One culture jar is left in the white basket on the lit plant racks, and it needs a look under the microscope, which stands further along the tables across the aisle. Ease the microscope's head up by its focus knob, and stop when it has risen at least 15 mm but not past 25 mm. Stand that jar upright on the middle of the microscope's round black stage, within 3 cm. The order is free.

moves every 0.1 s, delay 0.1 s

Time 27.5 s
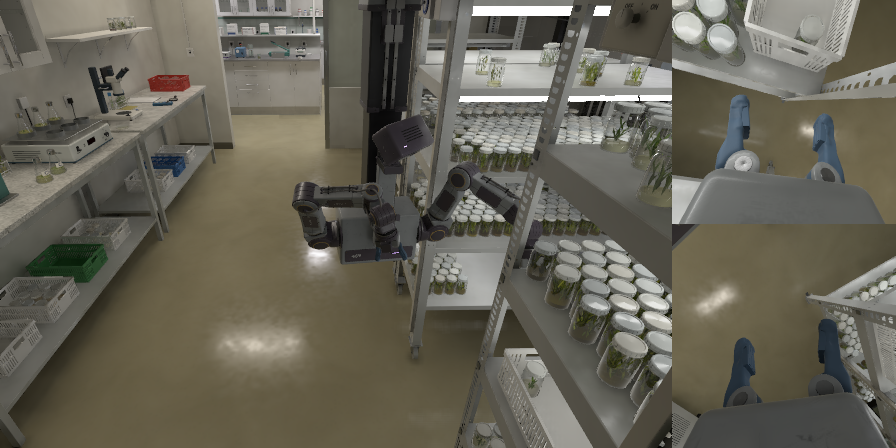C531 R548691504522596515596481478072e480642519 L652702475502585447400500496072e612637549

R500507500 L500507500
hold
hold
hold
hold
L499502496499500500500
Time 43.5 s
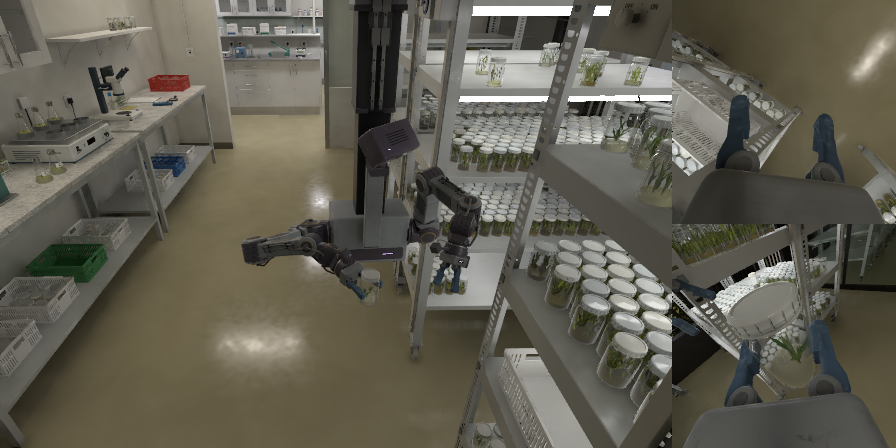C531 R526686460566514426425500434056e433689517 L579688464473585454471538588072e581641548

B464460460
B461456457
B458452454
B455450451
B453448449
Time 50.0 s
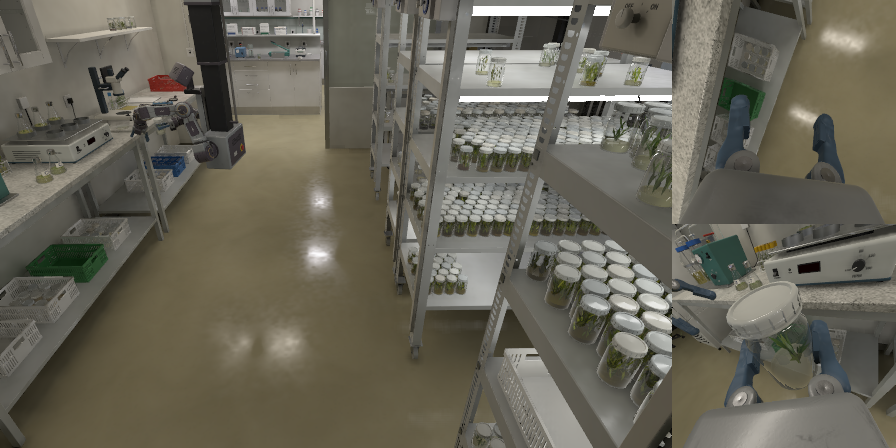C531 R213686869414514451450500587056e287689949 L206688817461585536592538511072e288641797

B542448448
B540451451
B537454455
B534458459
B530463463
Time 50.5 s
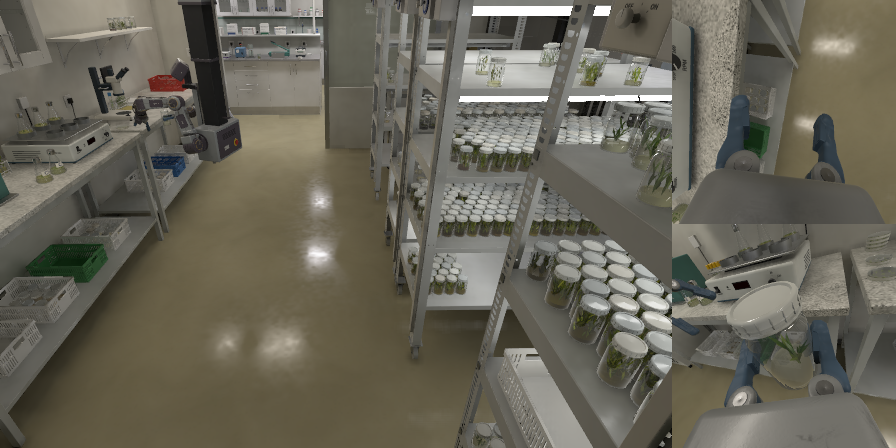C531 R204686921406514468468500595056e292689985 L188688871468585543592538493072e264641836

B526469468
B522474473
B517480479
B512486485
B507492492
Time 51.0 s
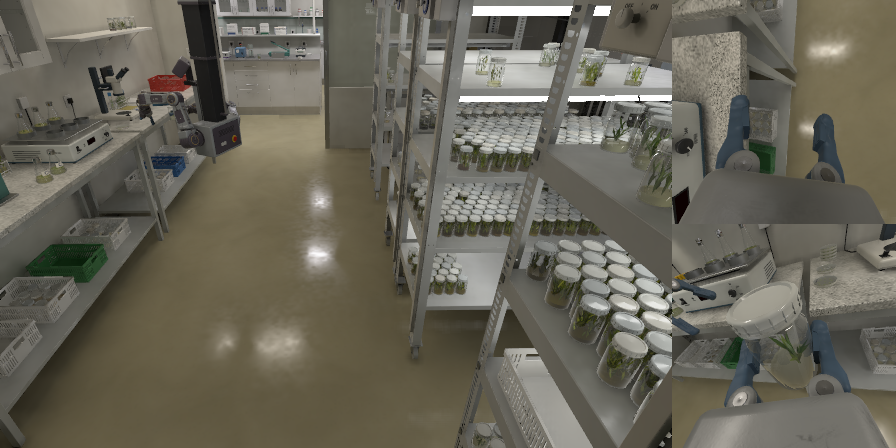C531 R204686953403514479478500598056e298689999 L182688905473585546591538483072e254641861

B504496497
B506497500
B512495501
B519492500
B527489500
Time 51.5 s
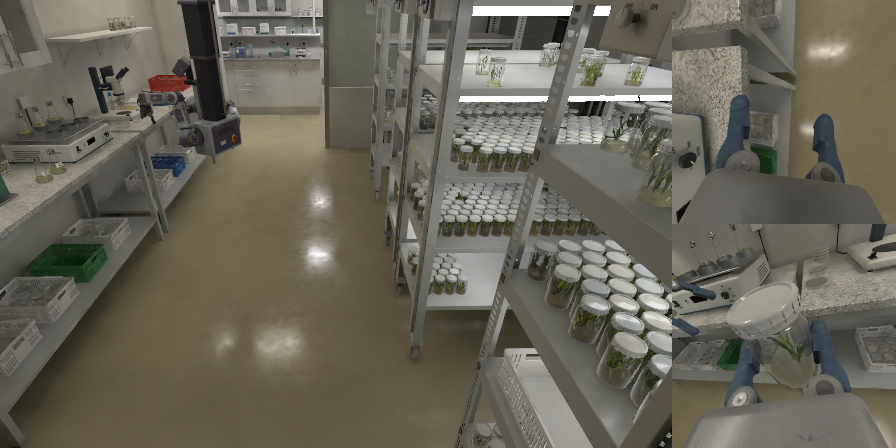C531 R203686958403514480480500598056e298689999 L180688910474585546591538481072e251641866

B534485500
R499499501 B540482500
B545480500
B550478500
B555476500
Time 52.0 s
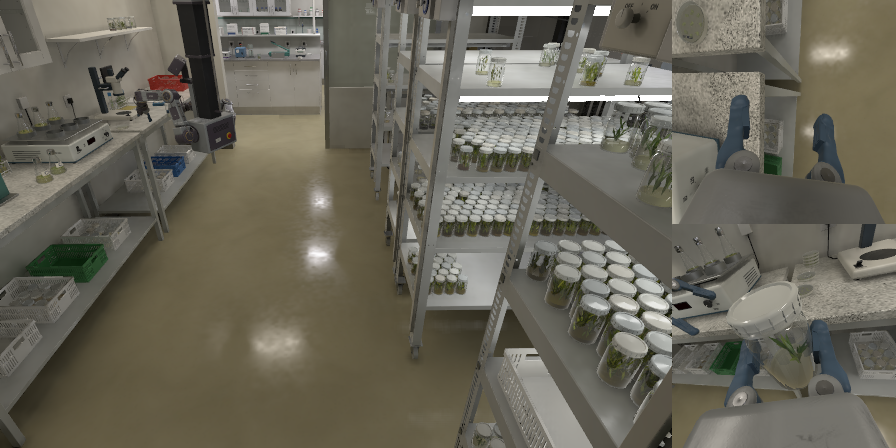C531 R189686974403514480480500598056e285689999 L167688926474585546591538481072e238641882

B559474500
B562473500
B564472500
B566472500
B567471500
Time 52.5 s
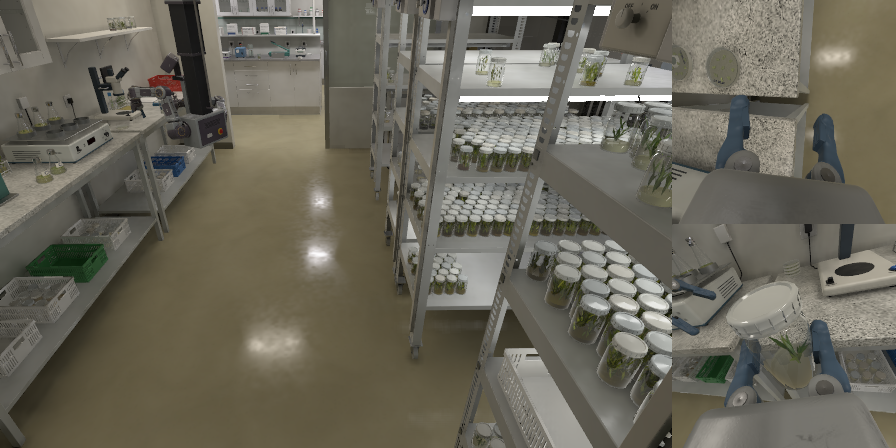C531 R167686999403514480480500598056e262689999 L144688953474585546591538481072e215641908

B566471500
B565471500
B564472500
B562473500
B559475500
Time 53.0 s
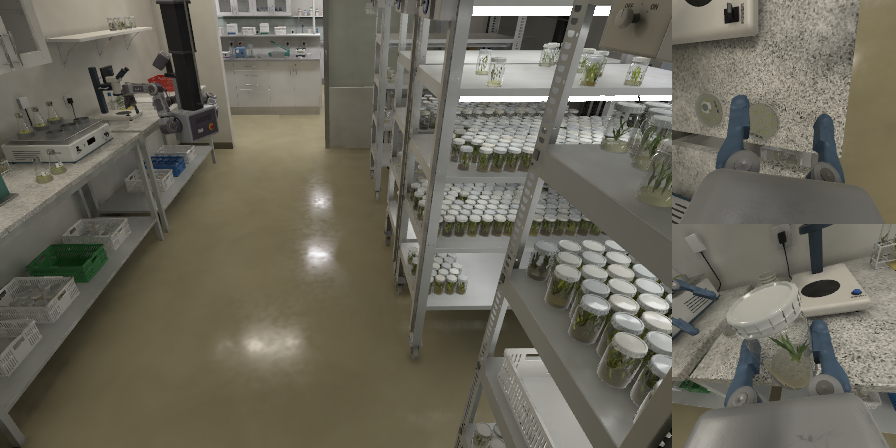C531 R142686999403514480480500598056e237689999 L119688982474585546591538481072e191641938

B555476500
B550478500
B545480500
B533480500
B519479500
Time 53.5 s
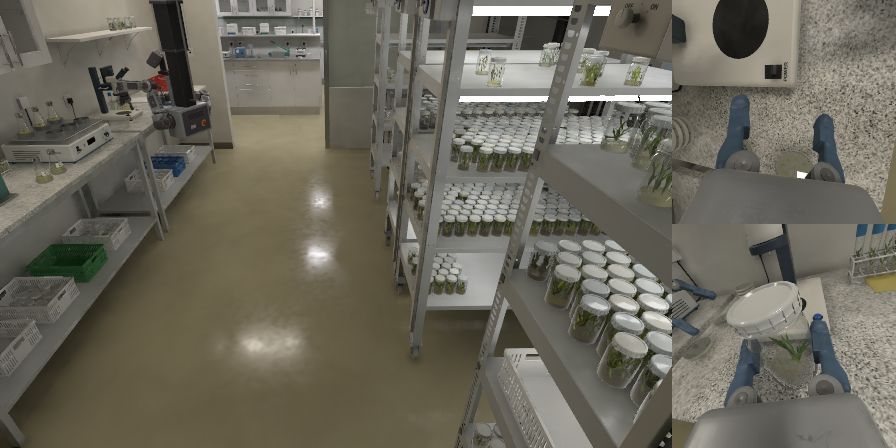C531 R122686999403514480480500598056e217689999 L099688999474585546591538481072e170641961

B509480500
B506484500
B504490500
hold
hold
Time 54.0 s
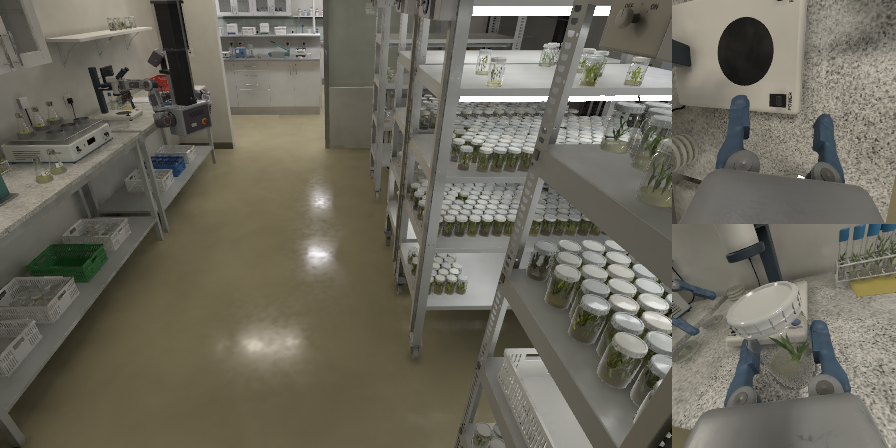C531 R120686999403514480480500598056e215689999 L097688999474585546591538482072e169641972

hold
hold
hold
hold
hold
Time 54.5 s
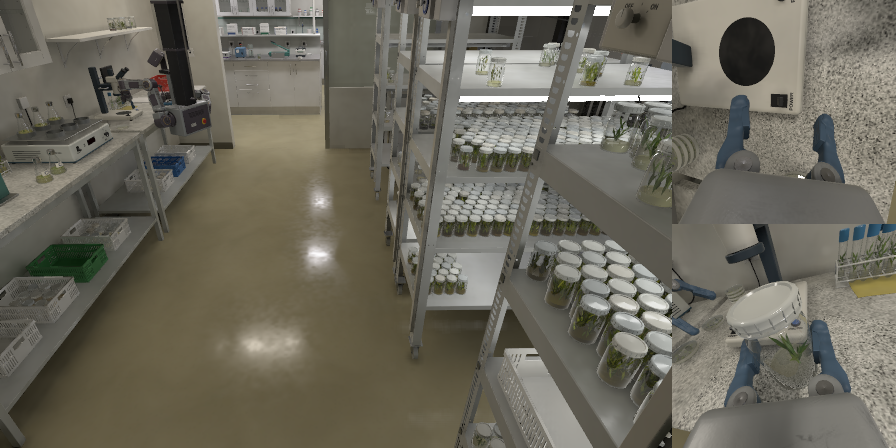C531 R120686999403514480480500598056e215689999 L097688999474585546591538482072e169641972

L497497500501501503496
L493494499501501506493
L487489498502502512500
L482485497503503517492
L477481497505504521500
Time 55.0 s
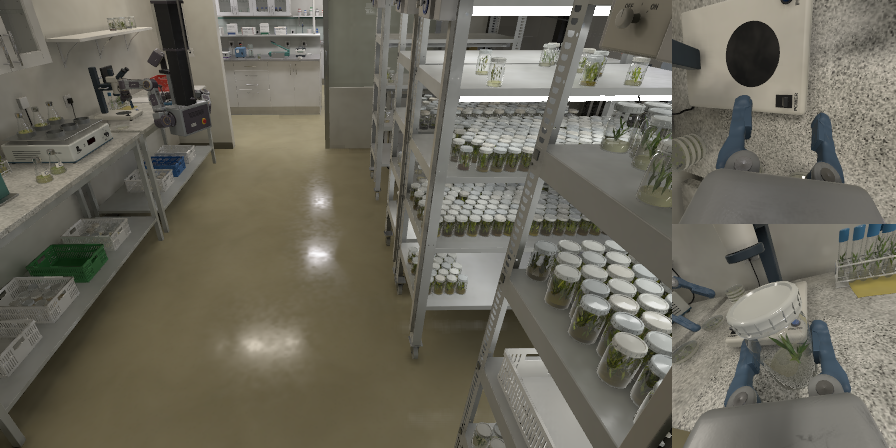C531 R120686999403514480480500598056e215689999 L095686999470583547588543481065e169641973

L475478497505505523496
L474476497506505524500
L473476496505505525496
L473476497506505525500
L474476496506505525497
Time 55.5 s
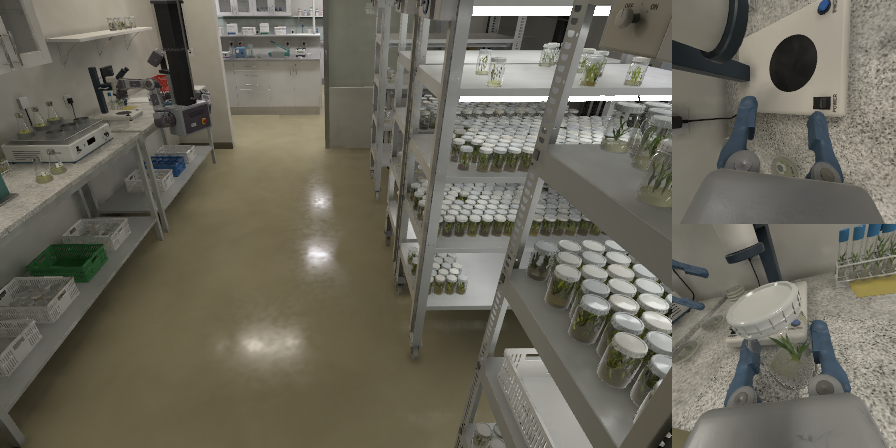C531 R120686999403514480480500598056e215689999 L086678999451567555570568480054e171640974

L474476497506504525500
L474476496506504525496
L474475496505504525500
L475475496505505525496
L475475496506505525500
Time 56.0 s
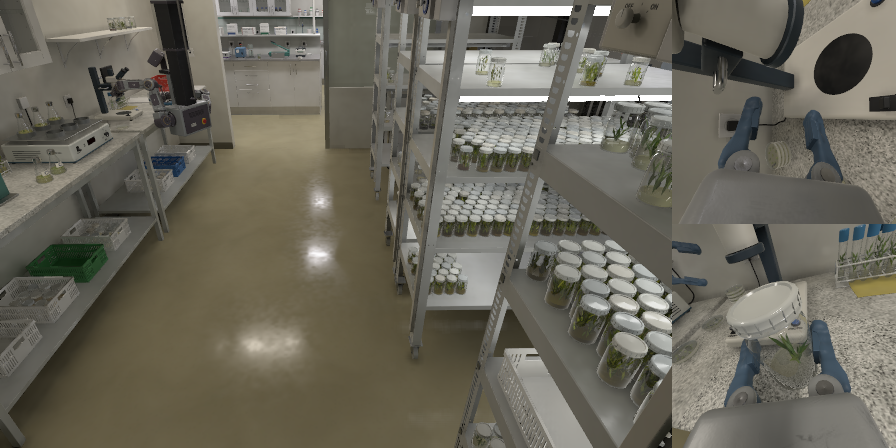C531 R120686999403514480480500598056e215689999 L076669999436543563542589482047e169641973

L475476497506505525500
L474478499506505523500
L474480503505505521496
L472484510504506515500
L471489518503506510500
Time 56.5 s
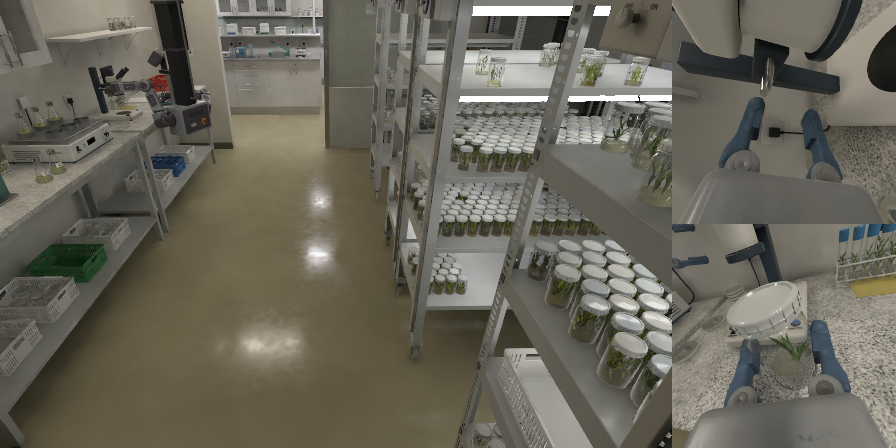C531 R120686999403514480480500598056e215689999 L065659999431517570510599487040e161642971

L472494523502506506500
L473497525
L477499524501503501500
L481501522
L485502517
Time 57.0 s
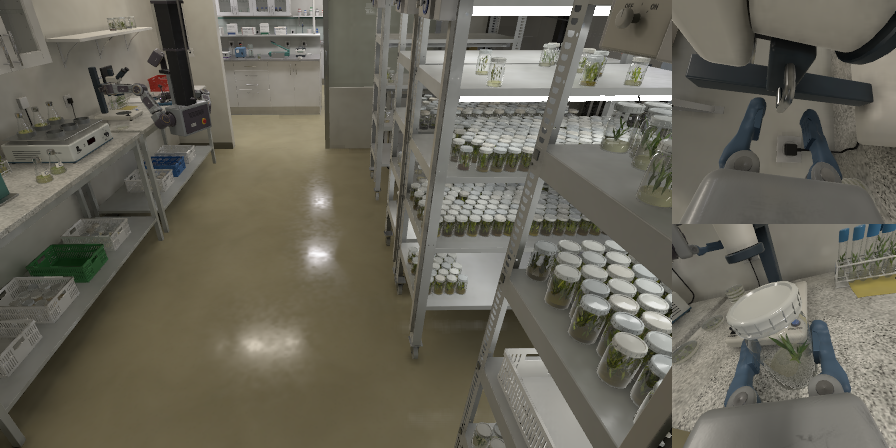C531 R120686999403514480480500598056e215689999 L055656999435509575500599489039e148649970

L490502513
L494501508
hold
hold
L500500500500500500461
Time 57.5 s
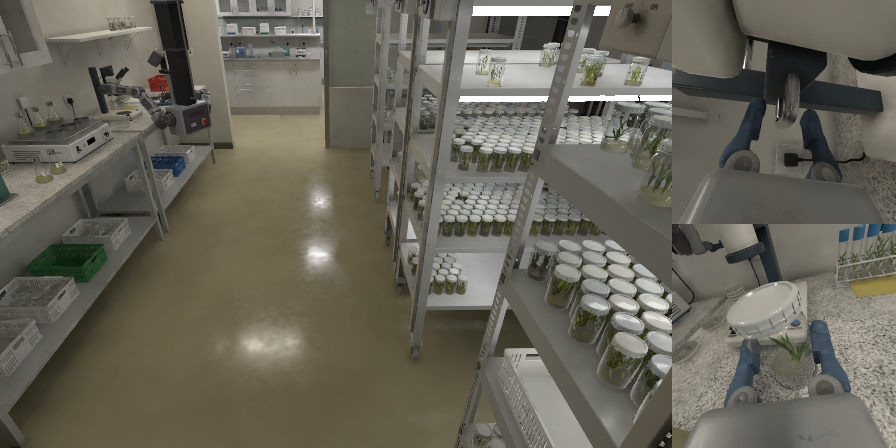C531 R120686999403514480480500598056e215689999 L050657999435509576500599489039e143653972

L500500500
hold
hold
hold
hold
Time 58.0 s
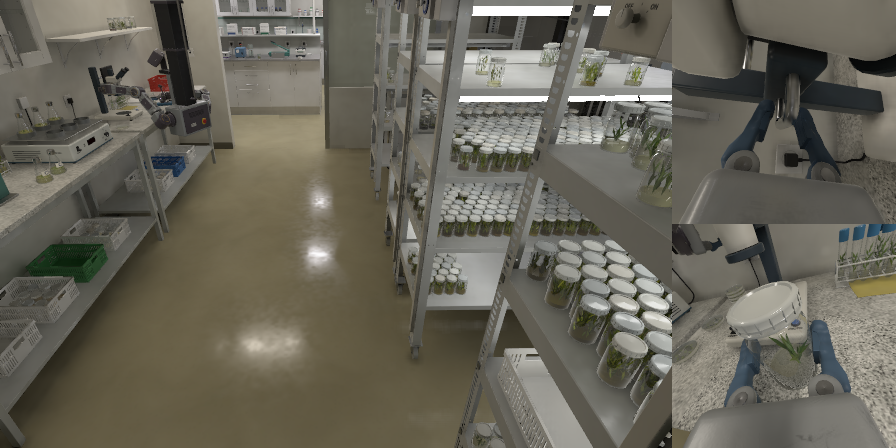C531 R120686999403514480480500598056e215689999 L050657999435509576500599489017e143653972

hold
hold
hold
hold
hold
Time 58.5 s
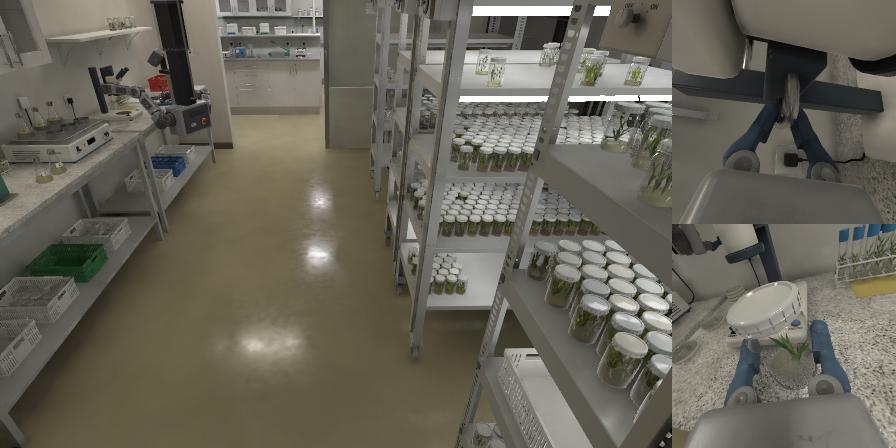C531 R120686999403514480480500598056e215689999 L050657999435509576500599489010e143653972

hold
L500498500
L500497500
L500494500
L500493500
L500491500
L500491500
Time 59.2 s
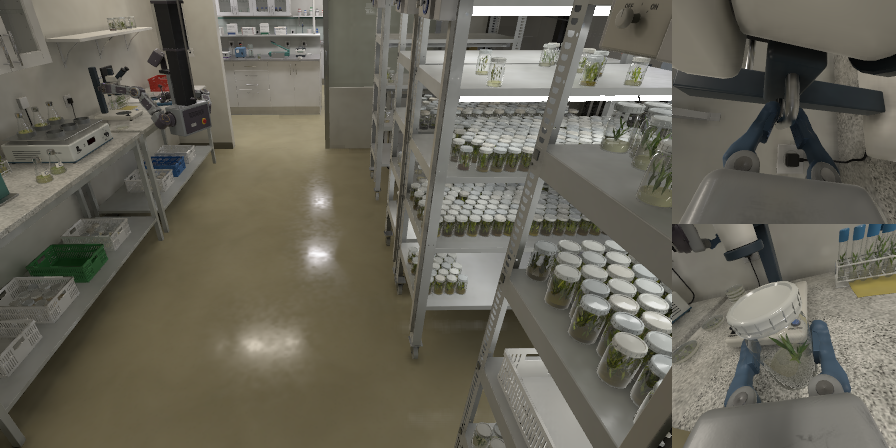C531 R120686999403514480480500598056e215689999 L050656999435509576500599489010e143653971

L500490500
L500491500
L500492500
L500493500
hold
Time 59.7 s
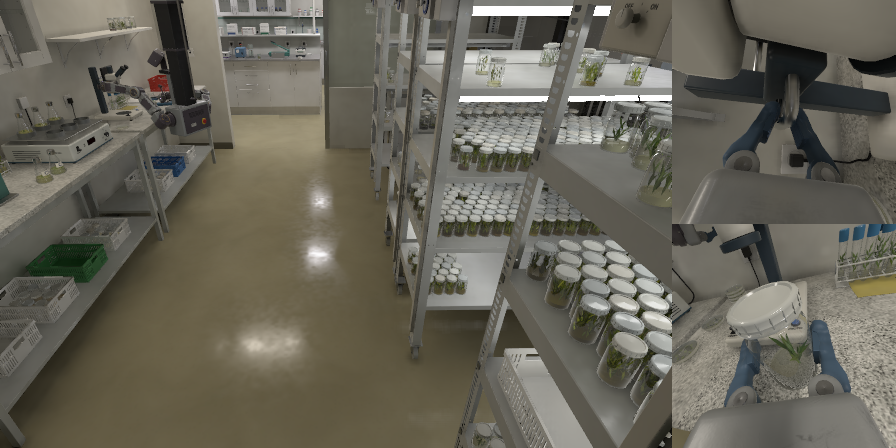C531 R120686999403514480480500598056e215689999 L050652999435509576500599489009e143654971

hold
hold
hold
hold
R494501495 L500500495500499500534
R486501491
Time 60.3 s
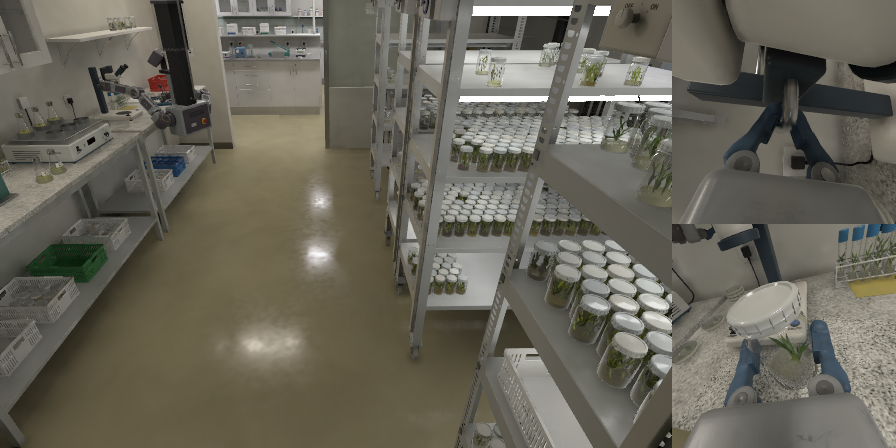C531 R120686999403514480480500598056e215689999 L050652999436509576500599489005e142654971

R474503483
R463504477
R454505472500499500500
R449505469
R447506467499499500500 L503500496
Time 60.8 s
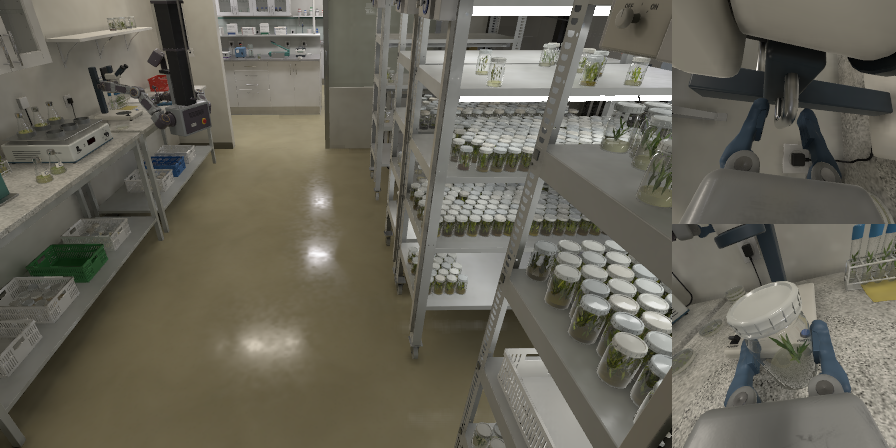C531 R107687999403514479479500598056e204688999 L050652999435508575500599489037e143653971

R447506467 L507500491500500500505
R448506470 L513499484
R450506473500499501500 L517499478499500500523
R453506479 L520500471
R456506484 L520502467500501500523
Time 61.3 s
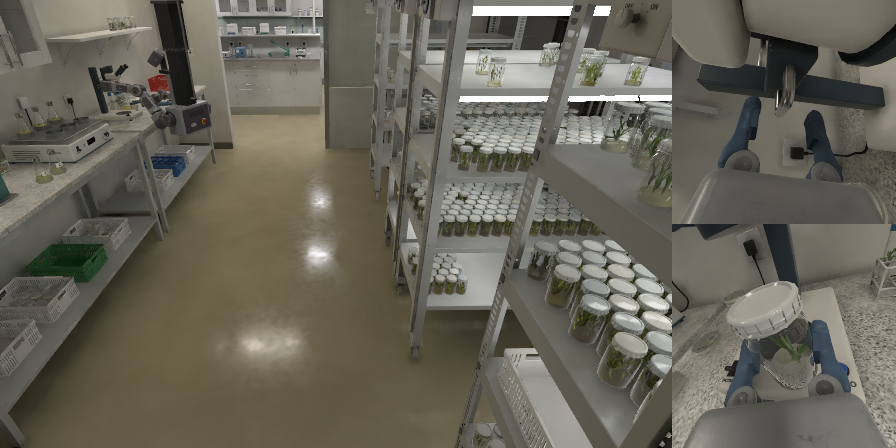C531 R087690999403514478478501598056e186688999 L054651999435508575500599489053e147650970

R459507488 L519506464
R462507490 L516508463
R468508492 L512509469
R475509494 L508507476
R484510497 L505504486
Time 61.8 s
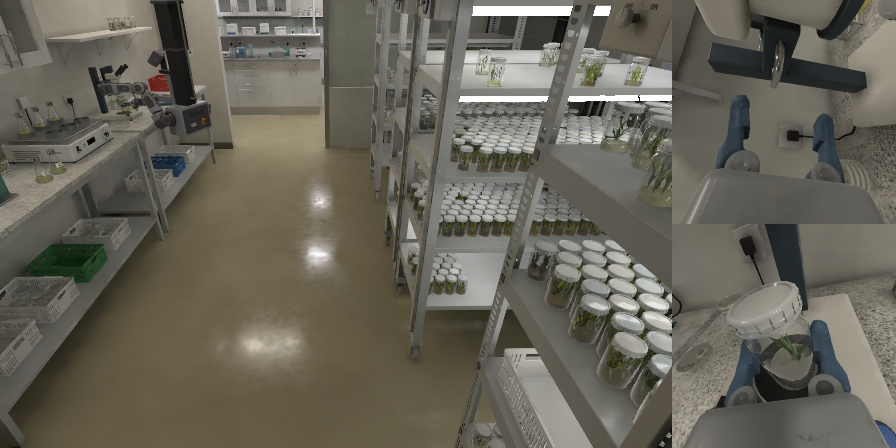C531 R071692999404514478478501597056e177689999 L061654999435508576500599489072e154645964

R491510499
R496508499 L501501497
R498506500
hold
L500500500
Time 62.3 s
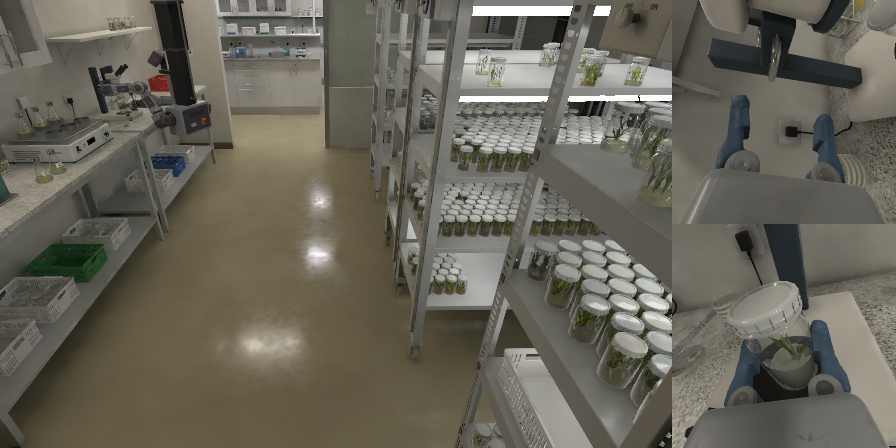C531 R068695999403513478478501597056e174691999 L062655999435508576500599489072e155644962

hold
hold
R500502500501500499516
hold
hold
hold
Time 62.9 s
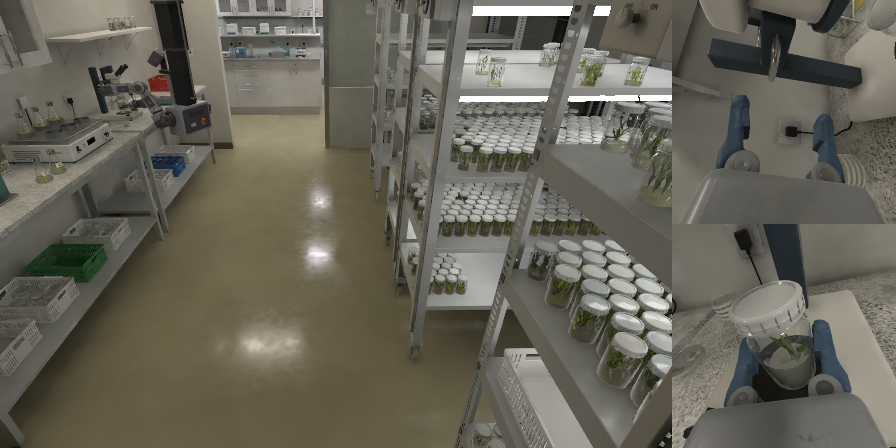C531 R068696999404514478478501597063e174692999 L062655999435508576500599489072e155644962

hold
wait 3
R501500500
R503500500
R509499502
R517498504
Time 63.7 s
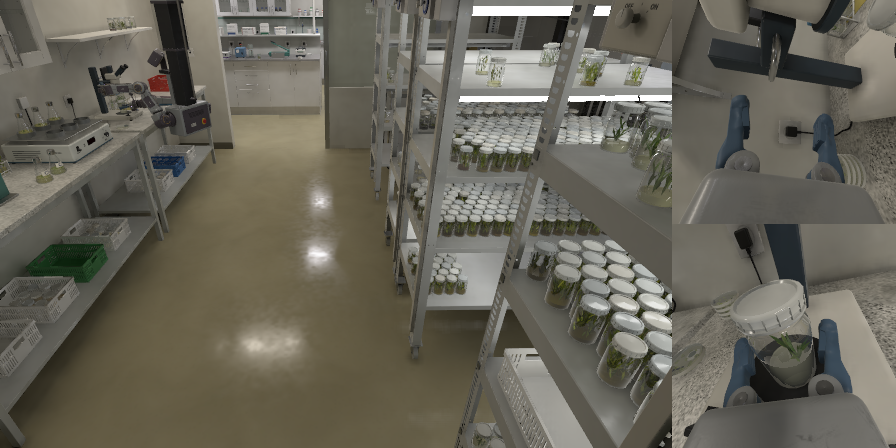C531 R068696999404514478478500597072e174691999 L062655999435508576500599489072e155644962

R526497507
R535495508
R542492510
R548488511
R551485512
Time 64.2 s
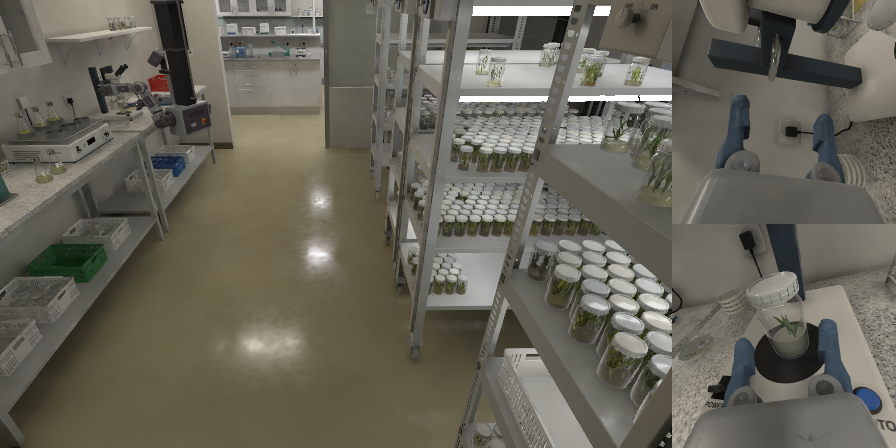C531 R080694999403514478478500598072e180690999 L062655999435508576500599489072e155644962

R552483512e531495532
R546484510500500500500e528495526
R537486508
R524490505
R513494503
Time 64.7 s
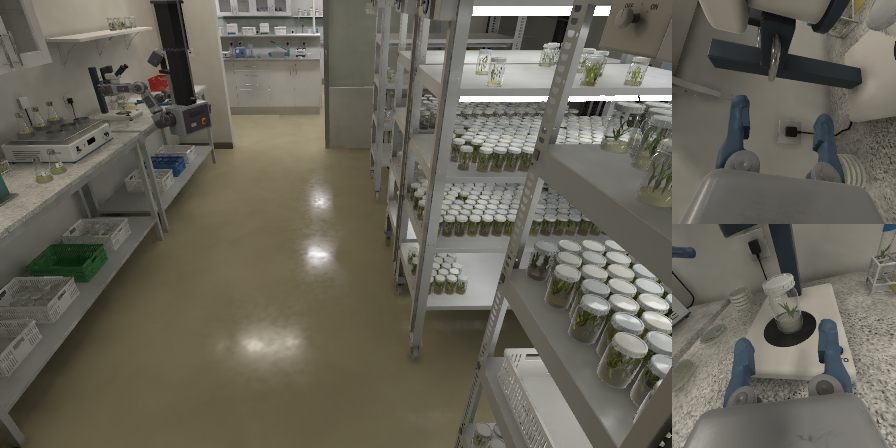C531 R099688999403514478478500598072e191688999 L062655999435508576500599489072e155644962

hold
hold
hold
hold
hold
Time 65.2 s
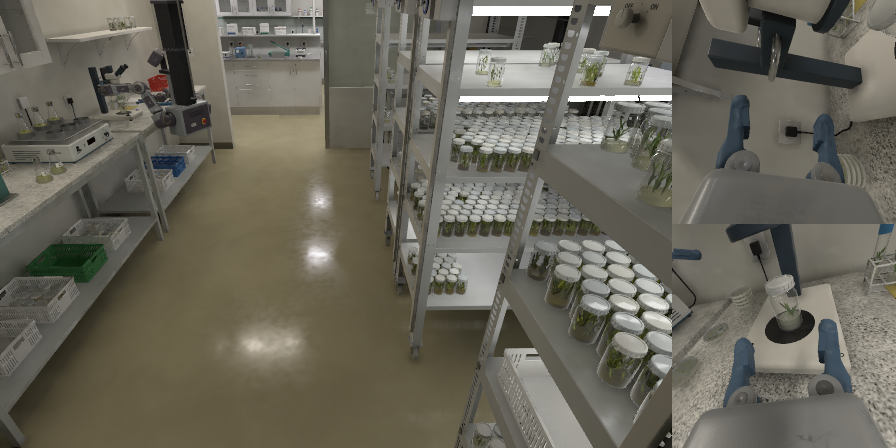C531 R101687999403514478478500598072e193687999 L062655999435508576500599489072e155644962

hold
hold
hold
hold
hold
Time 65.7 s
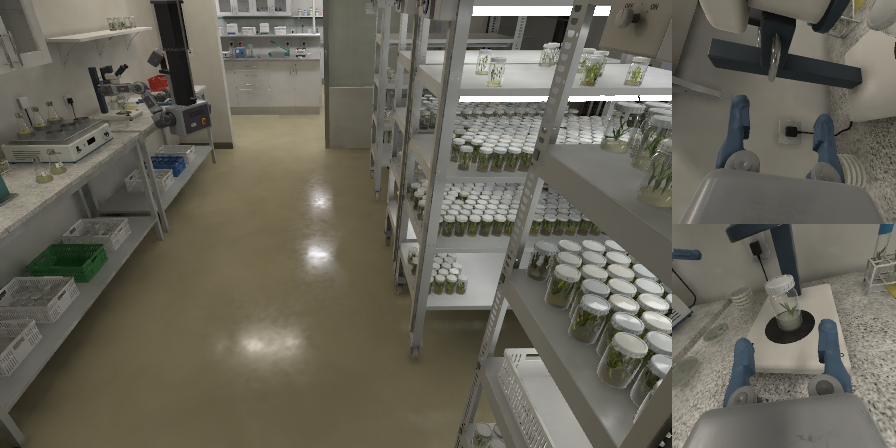C531 R101687999403514478478500598072e193687999 L062655999435508576500599489072e155644962

done
